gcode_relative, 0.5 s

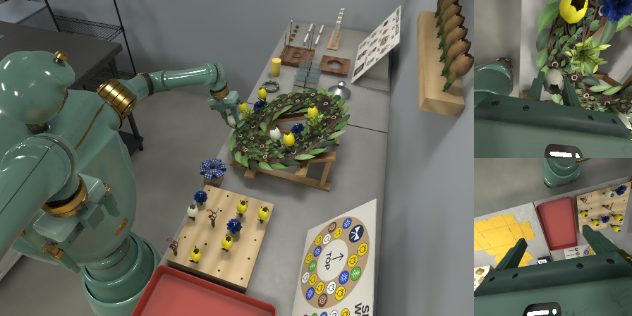R 307 -164 432, 0 0 -100, 0 100 0, 110. L 308 542 132, 34 -1 -94, 94 1 34, 33. Base. Camera 662 -338 971, -24 62 -75, 94 35 -1

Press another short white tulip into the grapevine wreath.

T2 G91 G1 X4.9 Y0.2 Z-12.0 A0.0 B0.0 C0.0 S27.4
